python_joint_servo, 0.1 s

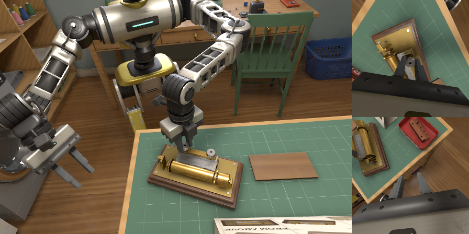R joints 46 45 -17 94 -113 97 -17, 530 -299 961, 38 32 -87, 65 -76 0, 35. L joints 88 4 -89 66 -92 89 -104, 502 -21 897, 0 0 -100, -26 97 0, 23. Torso joints 369. Base. Camera 890 -144 1413, -69 19 -70, 36 93 -10
right.servo_j([0.797, 0.781, -0.297, 1.649, -1.972, 1.694, -0.305])
right.gripper.move(0.035)
left.servo_j([1.527, 0.072, -1.560, 1.147, -1.609, 1.558, -1.808])
left.gripper.move(0.023)
torso.move(0.369)
base.move(0.000, 0.000, 0.000)

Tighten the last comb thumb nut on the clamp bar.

left.servo_j([1.532, 0.074, -1.568, 1.146, -1.606, 1.556, -2.316])
left.gripper.move(0.013)
